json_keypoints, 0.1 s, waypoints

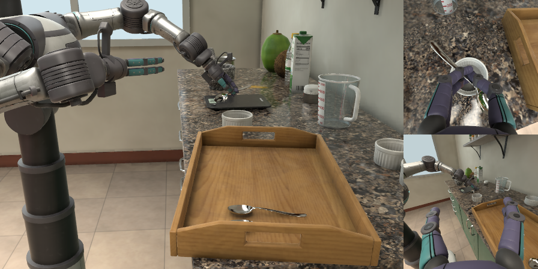R 280 -287 267, 44 89 -7, 90 -44 2, 83, tips 0 -50 96, 8 49 97, -8 49 97. L 519 123 112, 66 -22 -72, -33 -95 -1, 0, tips 0 1 95, 8 -2 96, -8 -2 95. Camera 348 -990 387, 7 94 -34, 100 -7 -1
{"right": {"points": [227.2, -394.3, 275.4, 234.0, -264.2, 266.2, 326.6, -309.9, 268.1], "thumb": [0.0, -49.8, 96.1], "index": [7.6, 49.0, 96.9], "middle": [-7.6, 49.0, 96.9]}, "left": {"points": [440.1, 149.5, 198.4, 515.5, 113.4, 111.7, 522.0, 132.3, 111.8], "thumb": [0.0, 0.7, 94.9], "index": [7.6, -2.5, 96.0], "middle": [-7.6, -2.2, 95.5]}}

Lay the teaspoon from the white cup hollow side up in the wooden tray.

{"right": {"points": [226.9, -394.2, 275.7, 233.8, -264.1, 266.5, 326.3, -309.7, 268.4]}, "left": {"points": [434.9, 148.4, 213.4, 509.8, 110.7, 126.9, 516.5, 129.5, 126.9], "thumb": [0.0, -3.9, 92.1], "index": [7.6, 1.6, 94.4], "middle": [-7.6, 1.2, 94.1]}}
